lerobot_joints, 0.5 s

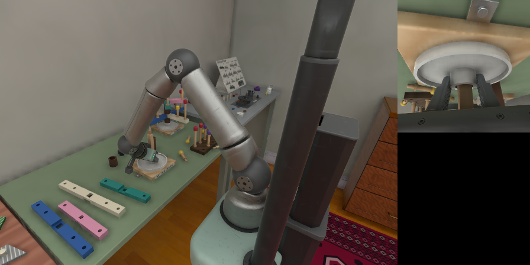R joints -1 36 13 116 -71 55 -36, 524 -53 44, 18 -66 -73, 97 26 0, 39. Torso joints 464. Base. Camera -98 526 618, 48 -75 -46, -83 -55 4
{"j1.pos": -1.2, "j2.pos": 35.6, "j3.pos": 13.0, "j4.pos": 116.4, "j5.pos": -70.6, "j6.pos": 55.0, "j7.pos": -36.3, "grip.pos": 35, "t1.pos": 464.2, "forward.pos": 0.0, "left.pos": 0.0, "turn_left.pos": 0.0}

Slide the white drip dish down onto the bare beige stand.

{"j1.pos": -1.2, "j2.pos": 35.6, "j3.pos": 13.1, "j4.pos": 116.5, "j5.pos": -70.6, "j6.pos": 54.9, "j7.pos": -36.3, "grip.pos": 50, "t1.pos": 464.2, "forward.pos": 0.0, "left.pos": 0.1, "turn_left.pos": 0.0}
